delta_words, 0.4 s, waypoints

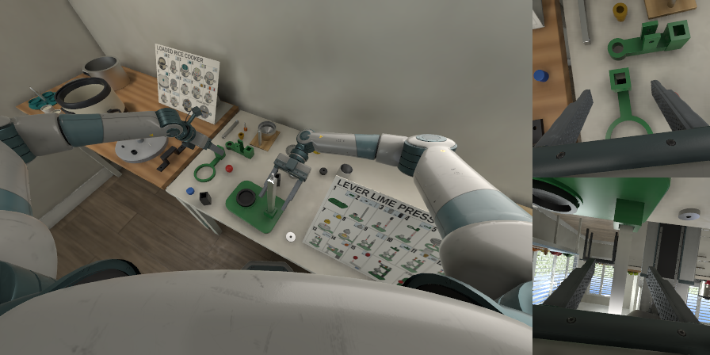R 24 579 267, -51 34 -79, 84 0 -54, 81. L -244 609 541, 23 89 39, 86 0 -51, 93. Base. Camera 704, 0 85 53, 100 0 0

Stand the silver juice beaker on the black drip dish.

R right 6 up 4 away 10 tipright 1 open 1 L down 1 B500499501
